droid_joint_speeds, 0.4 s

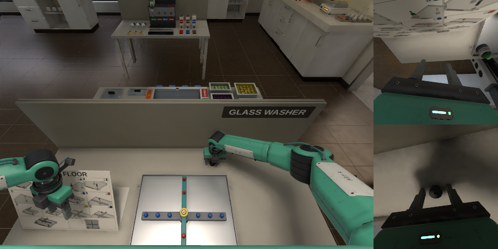R joints 54 20 -94 60 -114 60 -133, 612 -142 12, 0 0 -100, 0 -100 0, 56. L joints 70 82 -105 126 76 -81 28, 298 428 240, -33 10 -94, -31 -95 0, 53. Torso joints 917. Base. Head 0 48. Camera 134 2 866, 67 0 -75, 0 -100 0

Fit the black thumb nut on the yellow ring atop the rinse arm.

[0.00, -0.01, 0.00, -0.01, 0.01, 0.00, -0.01, 0.97, 0.00, 0.00, 0.00, 0.00, 0.00, 0.00, 0.00, 0.52, 0.000, 0.000, 0.000, 0.000, 0.00, 0.00]
